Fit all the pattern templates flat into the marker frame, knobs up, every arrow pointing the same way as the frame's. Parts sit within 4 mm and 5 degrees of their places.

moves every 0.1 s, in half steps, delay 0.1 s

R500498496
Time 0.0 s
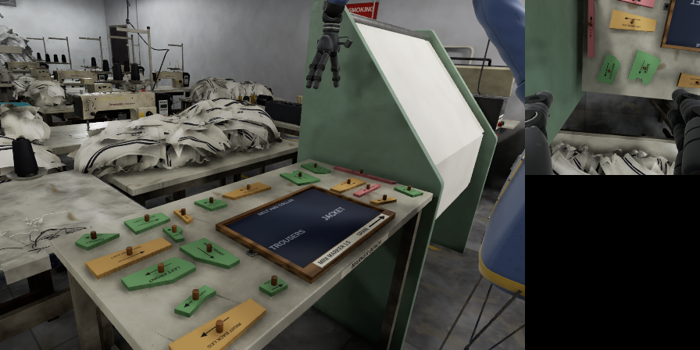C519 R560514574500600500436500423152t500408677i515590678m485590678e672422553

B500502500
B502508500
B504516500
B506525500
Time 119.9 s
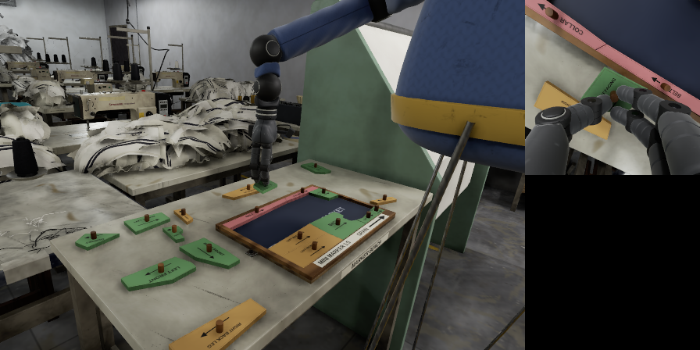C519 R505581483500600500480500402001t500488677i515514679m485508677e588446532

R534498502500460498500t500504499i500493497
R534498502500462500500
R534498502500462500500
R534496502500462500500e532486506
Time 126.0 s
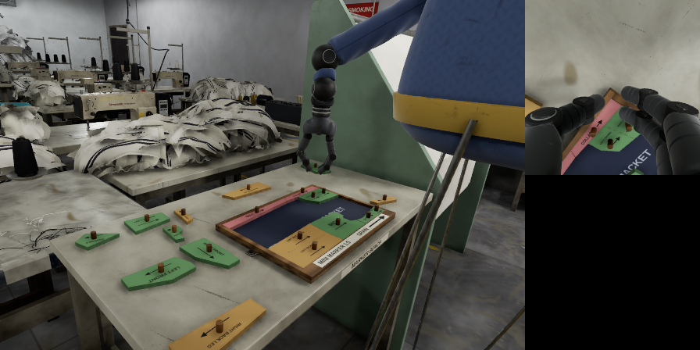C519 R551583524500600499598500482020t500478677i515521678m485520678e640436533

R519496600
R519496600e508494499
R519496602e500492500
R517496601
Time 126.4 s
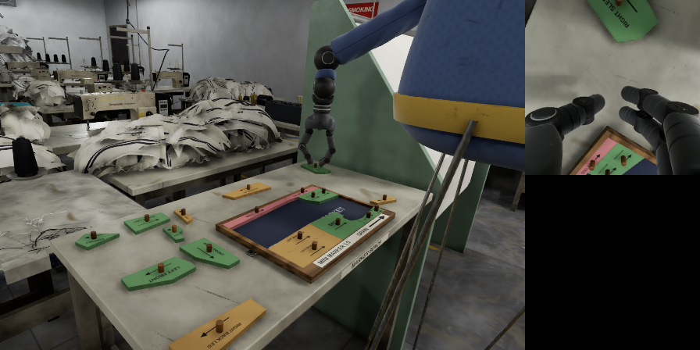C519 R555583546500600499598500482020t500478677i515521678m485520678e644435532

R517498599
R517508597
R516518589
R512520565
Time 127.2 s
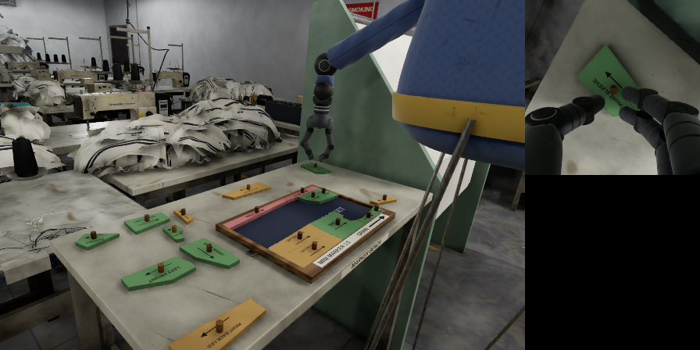C519 R561588576500600499598500483020t500478677i515521678m485520678e639437533

hold
R500498498
R500506498
R500516496t500504500i500496500m500497500
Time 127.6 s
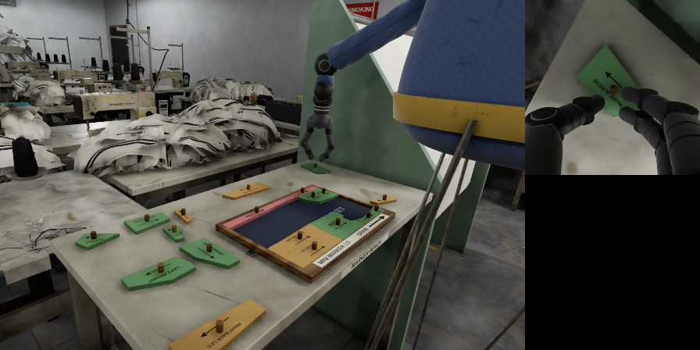C519 R561588576500600500598500483020t500478677i515521678m485520678e639438533

R500522496t500503499i500498499m500498499
R500524496t500503500i500497500m500497500e480514503
R500520496t500502499m500498499e480510503
R500512496t500503499i500497499m500497499
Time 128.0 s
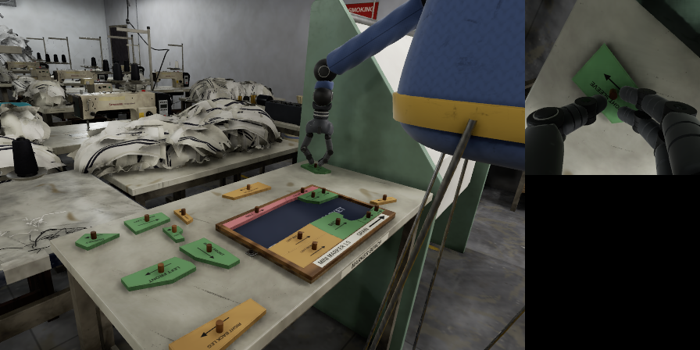C519 R561594576500600500598500483014t500481676i515518678m485518678e637440533

R500504496t500501500i500499500m500499500
Rt500503499i500498499m500498500
Rt500498501i500501501m500502501
R502496498t500502501i500497501m500497501
Rt500503501i500496501m500496501
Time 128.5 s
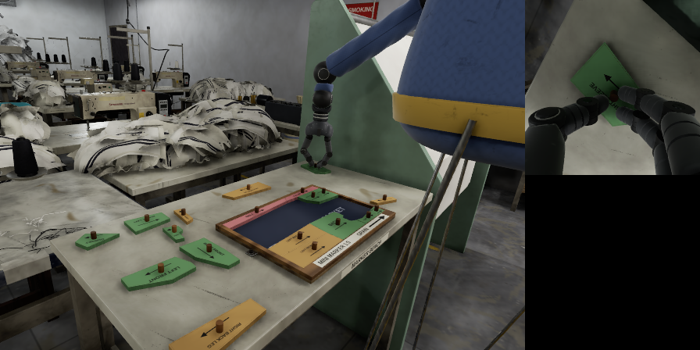C519 R561595576500600500598500483010t500484676i515516677m485516678e636440533

Rt500504500i500495500m500495500
Rt500505500i500494500m500494500
Rt500500499i500499500m500494500
Rt500501500i500497499m500499500
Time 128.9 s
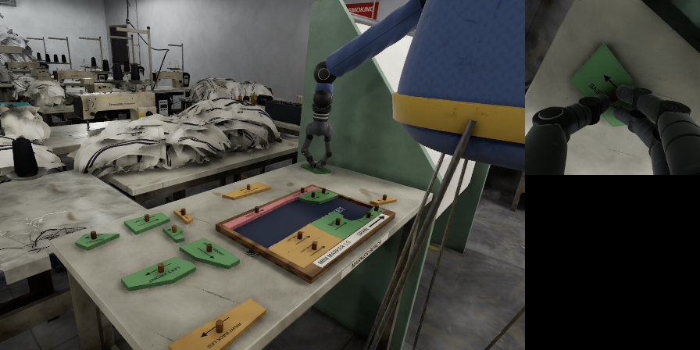C519 R561595576500600500598500483004t500486677i515514679m485512678e636440533

Rt500504498i500495497m500499498
hold
Rt500506498i500495498m500498499
R500490496m500499500
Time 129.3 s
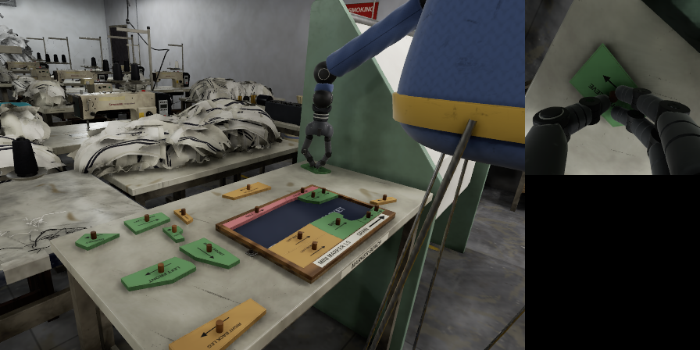C519 R561595576500600500598500483002t500486677i515513678m485509677e636440533

R500482496
R500470498t500503499
R500460498
R500458496
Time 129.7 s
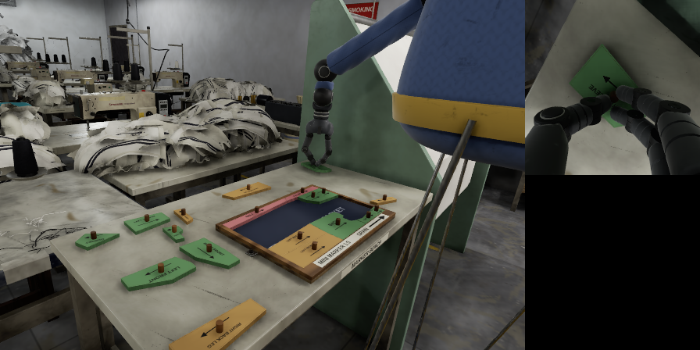C519 R561592576500600500598500482001t500488676i515514679m485508677e637439533

R500464496
R498476498
hold
hold
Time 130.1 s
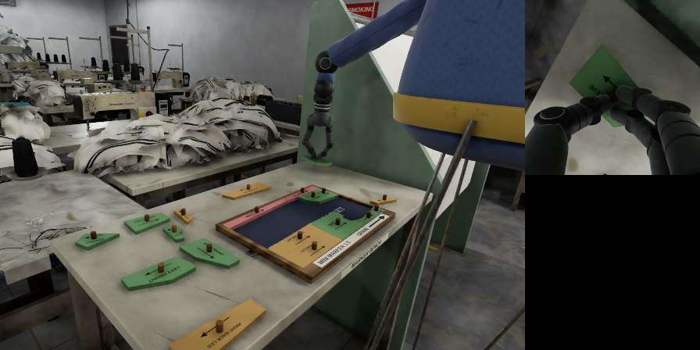C519 R561585576500600500598500483001t500487676i515514679m485508677e640436533

hold
hold
hold
R502494496
hold
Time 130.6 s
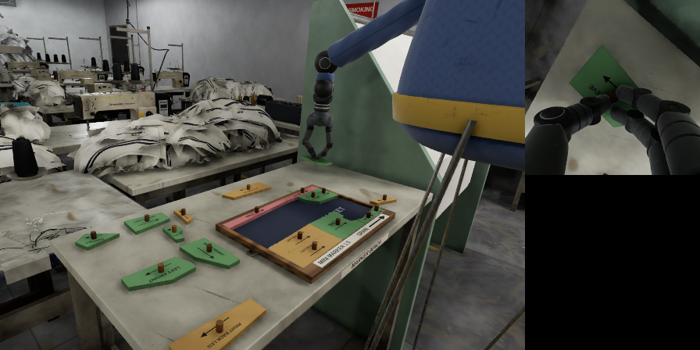C519 R561586576500600500598500483001t500487676i515514679m485508677e640436533

hold
hold
R501484488500504500500
R502472474500510500500
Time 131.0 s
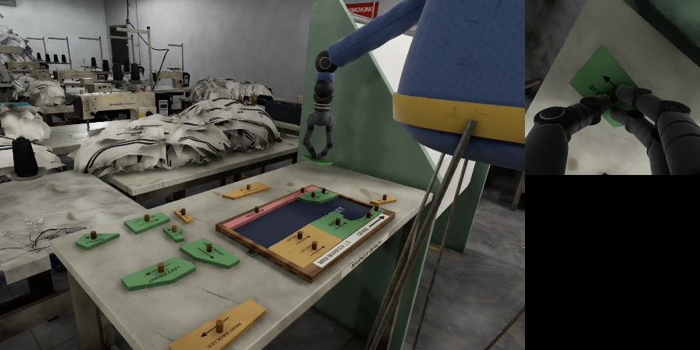C519 R561585575500600500598500482001t500487676i515514679m485508677e640436533

R501470450502520500500
R501478428500530500500
R504488418500534500500
R502494418500536500500e520506495
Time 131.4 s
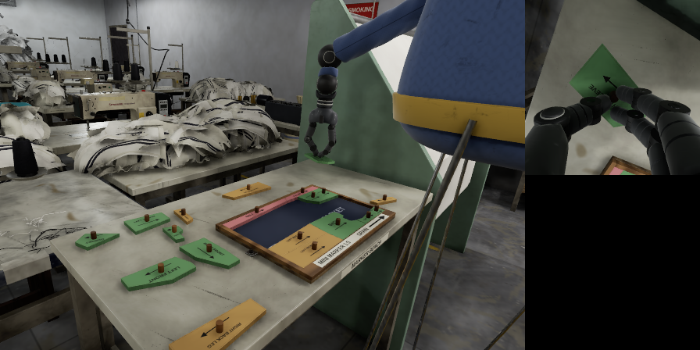C519 R561581564500600500594500465001t500487676i515514679m485508677e646435531

R502496416498538500500e512504497
R502496416498538500500
R502496416500536500500
R504500414500536500500
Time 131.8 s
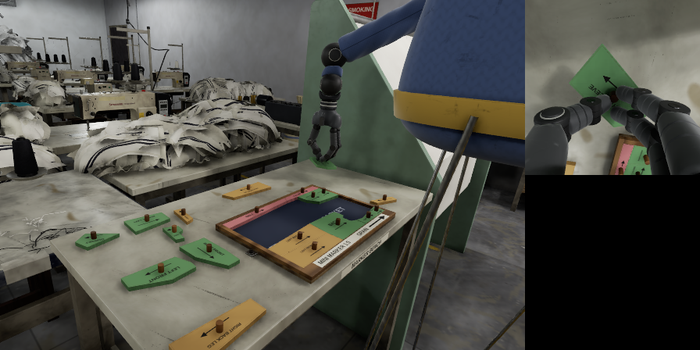C519 R561580546500600501581500441001t500487676i515514679m485508677e651435530

R502496416498538500500
R502496416498538500500
R502498416500536500500e500504500
R502496416500536500500
